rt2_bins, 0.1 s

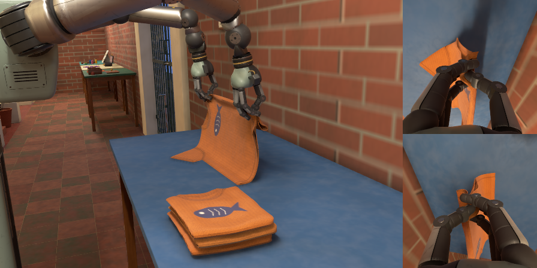R 673 -227 216, 19 -1 -98, -98 7 -19, 0, tips 0 1 139, 23 -8 139, 0 17 148, -23 0 143. L 700 189 215, 19 -1 -98, 98 -8 19, 0, tips 0 -1 139, 23 7 140, 0 -16 148, -23 0 143. Base. Camera 98 -1266 445, 35 91 -24, 93 -37 -4

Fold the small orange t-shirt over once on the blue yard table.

0 129 129 131 128 126 129 255 128 128 128 128 128 128 128 128 128 128 128 128 129 129 131 128 126 129 255 128 128 128 128 128 128 128 128 128 128 128 128 128 128 128
